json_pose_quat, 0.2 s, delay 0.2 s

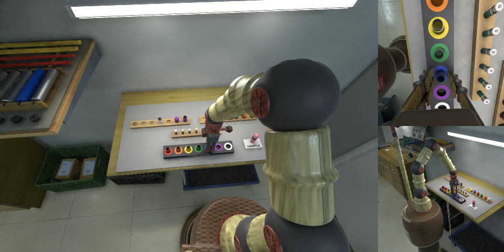R 451 98 59, 0 0 -100, 99 12 0, 35. Camera 47 195 860, 55 2 -83, 3 -100 0
{"arm": {"position": [0.451, 0.098, 0.059], "rotation": [0.001, 0.664, 0.748, -0.001], "gripper": 0.035}}

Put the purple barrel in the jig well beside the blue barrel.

{"arm": {"position": [0.457, 0.104, 0.112], "rotation": [0.000, 0.664, 0.748, -0.002]}}
